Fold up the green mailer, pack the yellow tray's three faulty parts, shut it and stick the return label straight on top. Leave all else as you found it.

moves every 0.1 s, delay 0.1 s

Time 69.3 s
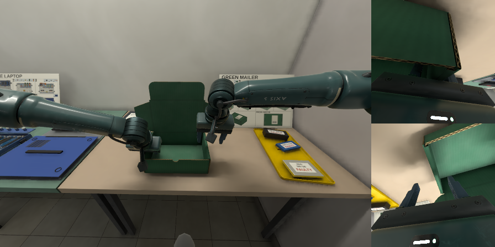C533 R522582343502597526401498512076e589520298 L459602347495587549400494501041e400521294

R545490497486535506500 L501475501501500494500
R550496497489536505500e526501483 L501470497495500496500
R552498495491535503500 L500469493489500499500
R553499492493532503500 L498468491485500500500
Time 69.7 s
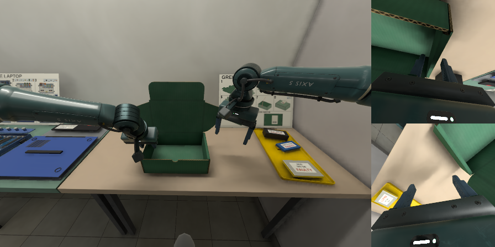C533 R542578341501600506419498559092e599520292 L459592346500589545400500501041e396519289

R553502490496528502500 L497467490485500499500
R552503488498524501500 L491466493486500498500
R551503487499521500500 L484464498488501496500e493492489
R551504486499521499500 L479464502490501495500
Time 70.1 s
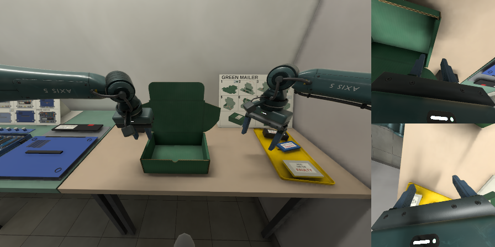C533 R564578336499600500449500586092e612524281 L456577343502597525400502501041e395515286

R551504487500521499500e523510468 L477464504492501495500
R552504487500521499500e521512468 L476465505492501495500
R552504487500520500500e519514468 L475465505492501494500
R552505487500520500500 L475466506493501494500
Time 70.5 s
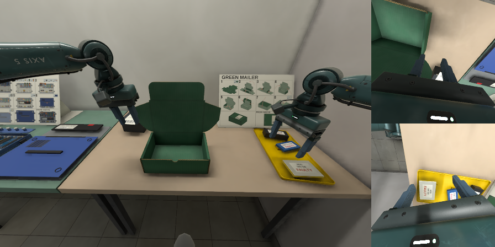C533 R586579331500600500477500597092e623529267 L446562345510599513401510502041e391513282

R548507487500519500500 L475466506493500494500
R536519490500515500500 L476465505493500495500
R522529495500509499500 L477467505493501495500
R510522498499504499500 L486480503
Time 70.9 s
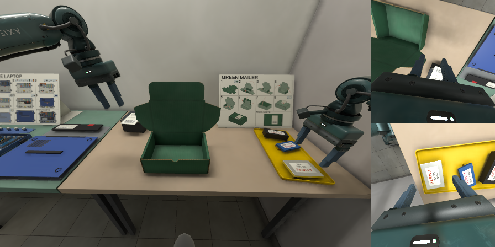C533 R604585326499600500501500600092e629536256 L436547347519598503402519501041e391512281

L494493501498500499500
R500501500
hold
hold
hold
